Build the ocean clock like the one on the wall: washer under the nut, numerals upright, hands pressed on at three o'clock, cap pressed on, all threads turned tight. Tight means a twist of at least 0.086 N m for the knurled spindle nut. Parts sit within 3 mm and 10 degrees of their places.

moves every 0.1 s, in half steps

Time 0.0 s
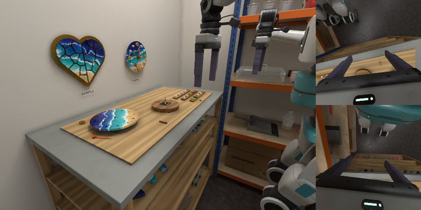C520 R633534460500600500436500423128e674479522 L546534399500600500436500423128e576455332

hold
hold
L500500496
L496498489
L494496481
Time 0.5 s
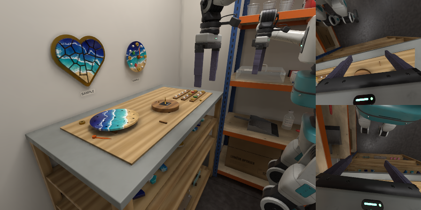C520 R633534460500600500436500423128e674479522 L545533398500600500436500423128e577456331

L491496475501500502500e510502481
L491498471e514502476
L491498464503502501500e515508469
L491498459e515514464
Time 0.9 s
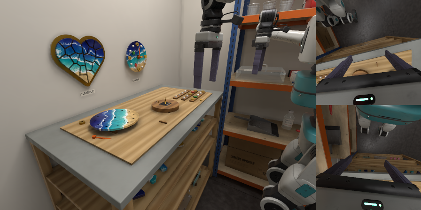C520 R633534460500600500436500423128e674479522 L543533392499600501436501423128e579457325

L492500456503502498500e516516463
L495504455503504498500e517522461
L499508453505506497500e518528458
L502512455505508497500e517530461
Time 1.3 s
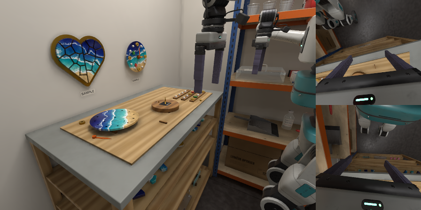C520 R633534460500600500436500423128e674479522 L542534381501600506433505426128e583463316

L504516461507510496500e515536462
L508520468509510495500e513542465
L510524476510512494500e510546469
L513528486512516493500e507554471
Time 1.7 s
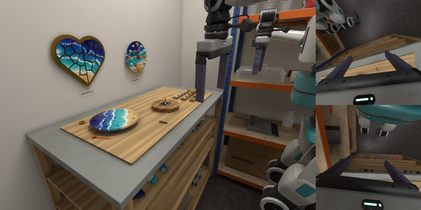C520 R633534460500600500436500423128e674479522 L544538375506599514427514433128e586472307

L515530498512518493500e498558480
L517532511513522495500e493562488
L521532521513526495500e492564490
L522530531515530494500e483564503
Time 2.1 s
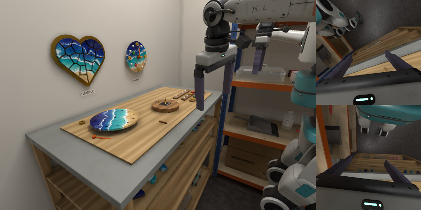C520 R633534460500600500436500423128e674479522 L548545378514596522417524449128e585485304

L522528540514534497500e476560511
L526524550513536499500e474560519
Re500502500 L526518559513538499500e469554526
L525512562513542502500e465546536
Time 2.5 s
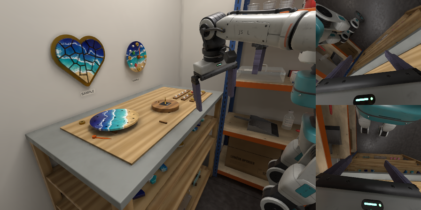C520 R633534460500600500436500423128e674479522 L553550389522594527407529476128e580498308

L525506569512546505500e459536546
L525504566508546507500e459526550
L523498563508544510500e462516551
L524494560506544510500e463506553
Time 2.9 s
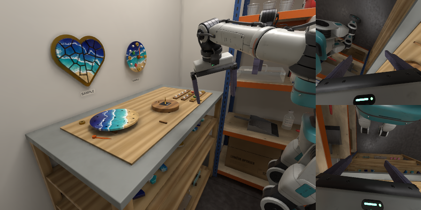C520 R633534460500600500436500423128e674479522 L559550403526594524404524512128e572504318

L522490556502544512500e464498554
L518486549502544515500e466490558
L515486544500542516500e470480553
L512484539497538515500e474478551
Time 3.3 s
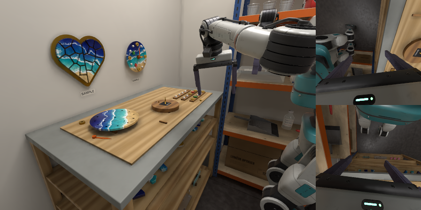C520 R633534460500600500436500423128e674480521 L563548413522596516411513543128e564502330

L510482534495536516500e476474552
L507484528495534516500e481470545
Re500500500 L504484523495530516500e486468537
L502484520495526516500e490468535
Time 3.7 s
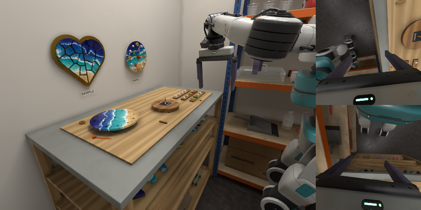C520 R633534460500600500436500423128e674479521 L564544419513599508423505563128e560496340

L502484515494524515500e492466532
L500486512493520513500e494472526
L498488508493516513500e496476525
L497490506494514510500e498476517
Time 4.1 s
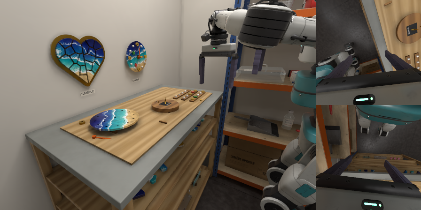C520 R633534460500600500436500423128e674479522 L564541422503600502432501574128e559490346

L497492504497510506500
L497492504498506505500
L499496503499504503500
hold
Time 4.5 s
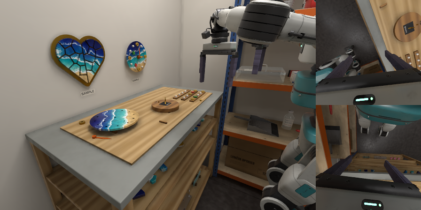C520 R633534460500600500436500423128e674480521 L564540422500600500436500577128e559487349

hold
L500500500500500500500
B500500505
B500500515
B500500526
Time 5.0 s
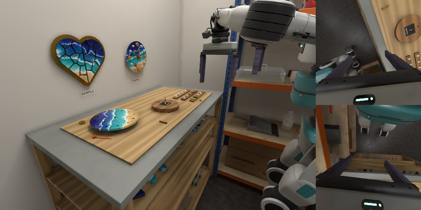C520 R632534458500600500438500421128e672480521 L563540419500600500434500575128e560487346

R499500498 L498500497 B500500536
B500500545
L501500497 B500500554
R499500498 B500500561
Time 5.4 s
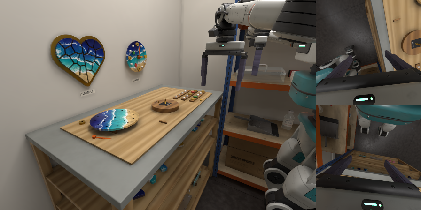C520 R625534452500600500449500414128e656480519 L562540404500600500425500566128e568487330

B500500568
B500500573
B500500577
B500500578
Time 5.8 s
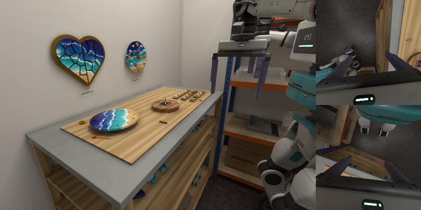C520 R616534438500600500468500405128e631480510 L564540377500600500412500548128e586488307

B500500579
B500500579
B500500577
B500500573
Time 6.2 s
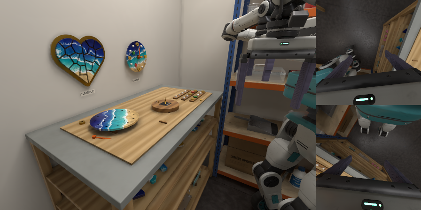C520 R608534419500600500495500400128e606480494 L575540347500600500403500523128e612488287

B500500568
L500500500 B500500562
B500500554
B500500546
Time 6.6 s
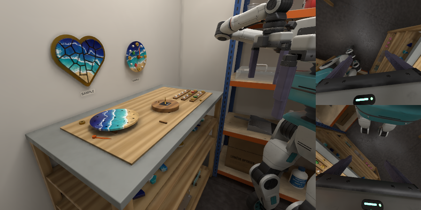C520 R606534405500600500513500401128e590479478 L586540328500600500400500506128e635488275

B500500536
B500500526
R499500503 L499500503 B500500516
L497500504 B501500508
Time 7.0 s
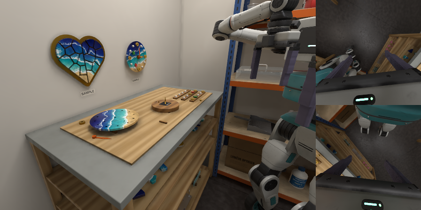C520 R606534400500600500520500402128e584479470 L592540322500600500400500499128e646488272

B504500508
B509500516
B516500528
L500502496 B523501540
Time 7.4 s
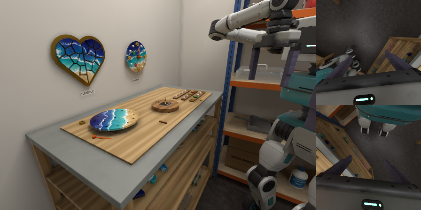C520 R602534394500600500526500403128e577480465 L592540316500600500400500492128e648488270

B528502550
B533502558
R501500497 L502500499 B537502565
B540502571
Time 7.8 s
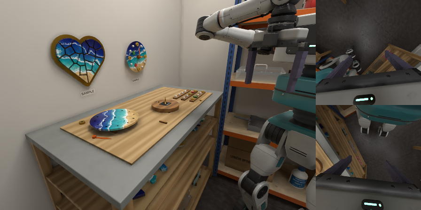C520 R592534378500600500540500409128e554480442 L594540299500600500403500477128e658488262

B542503576
B543503578
B544503578
B543503577
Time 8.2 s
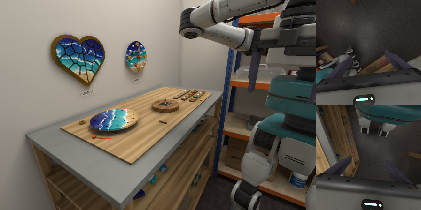C520 R581534348500600500563500422128e531480405 L604540273500600500412500452128e673488254

B542503574
B539503569
B535502563
B531502556
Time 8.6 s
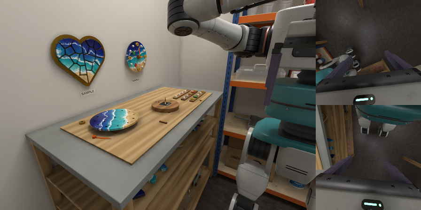C520 R578534324500600500577500437128e517480367 L616540254500600500424500435128e688488250

B526501547
B520501536
B514500525
L499498503 B508500514
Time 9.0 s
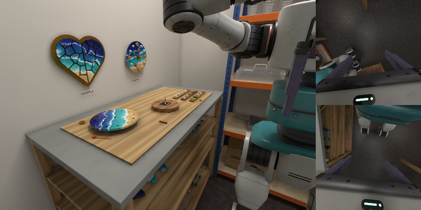C520 R579534311500600500583500445128e513480346 L623540246500600500431500428128e697488249

R499500503 L497498502 B503500503
B501500494
L500500500 B502500487
B504500480
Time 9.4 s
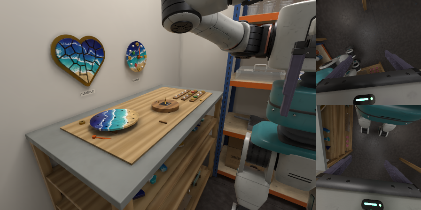C520 R577534312500600500582500443128e512480347 L620540246500600500429500430128e695488248

B506500473
R498500501 L498500501 B508500467
L498500501 B509500460
B510499454
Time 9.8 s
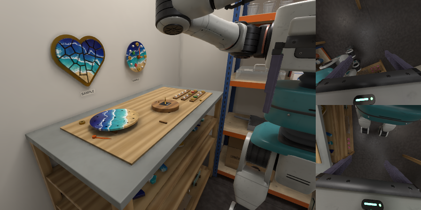C520 R569534316500600500575500434128e509480356 L605540245500600500422500438128e681488239

B511499448
L498500501 B512499443
B513499438
B514499433
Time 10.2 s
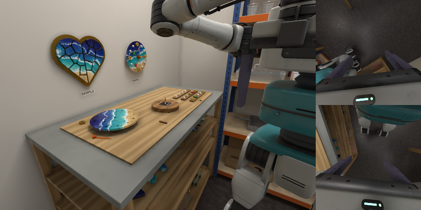C520 R558534324500600500562500422128e505480373 L580540248500600500412500453128e655488229

R498500501 B515499429
L498500501 B516499426
B516499423
B517499420
